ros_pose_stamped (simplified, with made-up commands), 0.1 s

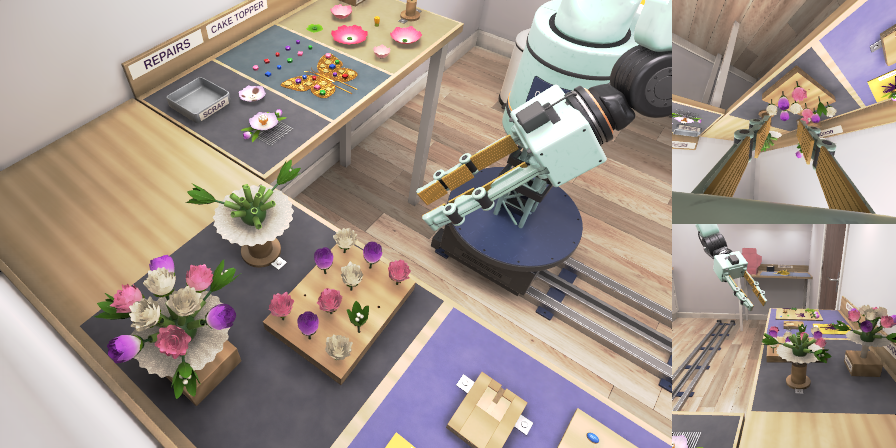R 823 36 192, 58 -54 -61, 75 64 16, 54. Camera 1332 248 778, -49 -41 -77, -64 77 -1
pose: {position: {x: 0.8227, y: 0.0358, z: 0.1917}, orientation: {x: 0.408, y: 0.799, z: -0.118, w: 0.426}}
gripper: {position: 0.0540}

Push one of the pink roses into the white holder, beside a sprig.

pose: {position: {x: 0.8332, y: 0.0639, z: 0.1706}, orientation: {x: 0.356, y: 0.843, z: -0.130, w: 0.382}}
